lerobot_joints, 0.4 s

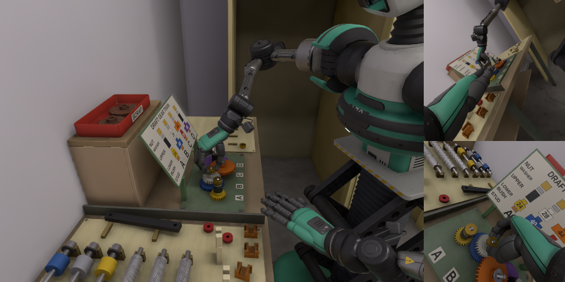R joints 92 66 -106 127 38 -59 73, 461 -185 75, 0 0 -100, 100 9 0, 18, tips 17 30 124, 24 63 125, 5 64 124, -10 43 56, -22 42 51. L joints 88 82 -125 131 -6 12 58, 318 108 50, 15 -44 -88, -31 83 -47, 30, tips 55 -104 74, 27 -144 97, 4 -153 102, -17 -145 98, -40 -122 85. Torso joints 235. Base. Camera 578 510 547, -15 -87 -47, -98 19 -3
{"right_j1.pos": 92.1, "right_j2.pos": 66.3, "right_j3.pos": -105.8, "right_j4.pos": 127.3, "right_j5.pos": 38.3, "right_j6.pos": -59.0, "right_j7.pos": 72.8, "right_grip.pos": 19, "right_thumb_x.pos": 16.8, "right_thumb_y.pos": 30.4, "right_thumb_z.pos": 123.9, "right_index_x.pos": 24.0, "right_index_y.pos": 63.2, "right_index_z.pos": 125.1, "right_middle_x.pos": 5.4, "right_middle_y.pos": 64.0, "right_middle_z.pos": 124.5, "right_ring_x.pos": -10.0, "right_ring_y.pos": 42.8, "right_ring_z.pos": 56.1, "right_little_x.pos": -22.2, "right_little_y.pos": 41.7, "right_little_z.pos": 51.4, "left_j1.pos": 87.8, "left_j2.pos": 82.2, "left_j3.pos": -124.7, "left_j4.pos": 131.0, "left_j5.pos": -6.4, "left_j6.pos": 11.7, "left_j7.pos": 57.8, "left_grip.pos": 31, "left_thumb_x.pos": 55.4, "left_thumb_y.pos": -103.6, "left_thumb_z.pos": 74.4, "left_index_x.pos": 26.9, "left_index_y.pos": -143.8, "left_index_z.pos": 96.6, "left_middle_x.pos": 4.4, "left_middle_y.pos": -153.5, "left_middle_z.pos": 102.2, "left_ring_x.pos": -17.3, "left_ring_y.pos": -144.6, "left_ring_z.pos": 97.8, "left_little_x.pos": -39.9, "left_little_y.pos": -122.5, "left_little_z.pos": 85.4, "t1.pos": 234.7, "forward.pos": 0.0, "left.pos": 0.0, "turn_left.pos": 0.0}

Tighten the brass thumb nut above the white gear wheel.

{"right_j1.pos": 86.0, "right_j2.pos": 46.8, "right_j3.pos": -97.8, "right_j4.pos": 118.2, "right_j5.pos": 44.5, "right_j6.pos": -100.9, "right_j7.pos": 124.8, "right_grip.pos": 3, "right_thumb_x.pos": 16.8, "right_thumb_y.pos": 45.9, "right_thumb_z.pos": 119.0, "right_index_x.pos": 22.1, "right_index_y.pos": 53.1, "right_index_z.pos": 122.0, "right_middle_x.pos": 5.5, "right_middle_y.pos": 56.7, "right_middle_z.pos": 121.5, "right_ring_x.pos": -10.1, "right_ring_y.pos": 42.9, "right_ring_z.pos": 55.9, "right_little_x.pos": -21.3, "right_little_y.pos": 41.2, "right_little_z.pos": 51.3, "left_j1.pos": 87.6, "left_j2.pos": 82.0, "left_j3.pos": -124.6, "left_j4.pos": 130.9, "left_j5.pos": -6.1, "left_j6.pos": 11.7, "left_j7.pos": 57.5, "left_grip.pos": 31, "left_thumb_x.pos": 55.8, "left_thumb_y.pos": -103.8, "left_thumb_z.pos": 73.6, "left_index_x.pos": 27.5, "left_index_y.pos": -142.9, "left_index_z.pos": 97.0, "left_middle_x.pos": 4.3, "left_middle_y.pos": -152.8, "left_middle_z.pos": 101.8, "left_ring_x.pos": -17.4, "left_ring_y.pos": -144.7, "left_ring_z.pos": 97.7, "left_little_x.pos": -39.9, "left_little_y.pos": -122.5, "left_little_z.pos": 85.4, "t1.pos": 235.2, "forward.pos": 0.0, "left.pos": 0.0, "turn_left.pos": 0.0}
